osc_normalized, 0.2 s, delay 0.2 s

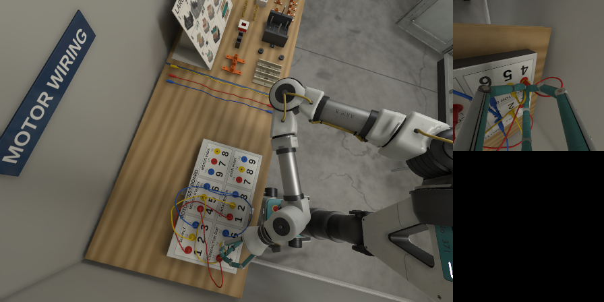R 469 120 81, 48 49 -73, 51 52 68, 4, tips 0 -15 198, 2 -2 198, -6 -3 198. Base. Camera 565 -61 847, -10 -25 -96, -99 -7 12

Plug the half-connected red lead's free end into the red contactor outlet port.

[-0.002, -0.002, 0.002, 0.000, 0.000, 0.000, 1.00, 0.000, -0.007, 0.001, 0.010, 0.005, 0.005, -0.006, 0.004, 0.004, 0.000, 0.000, 0.000]
